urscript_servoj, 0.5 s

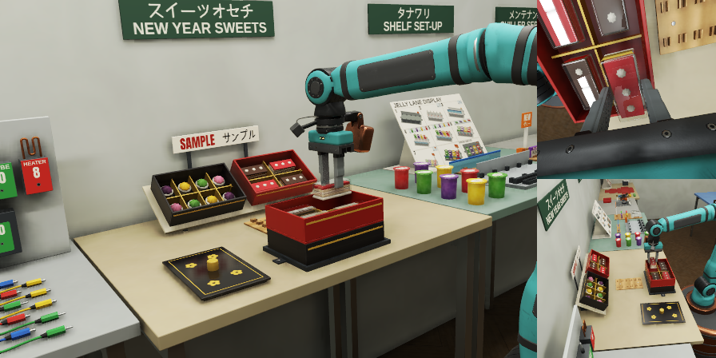R joints -32 -13 110 0 83 100, 456 244 983, 0 0 -100, 93 37 0, 39. Camera -618 602 1246, 96 -18 -22, -20 -98 -7
servoj([-0.5512, -0.2214, 1.9151, 0.0021, 1.4484, 1.7455])
rq_move(164)

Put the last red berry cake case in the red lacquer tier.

servoj([-0.5514, -0.2149, 1.9941, 0.0020, 1.3624, 1.7454])
rq_move(173)
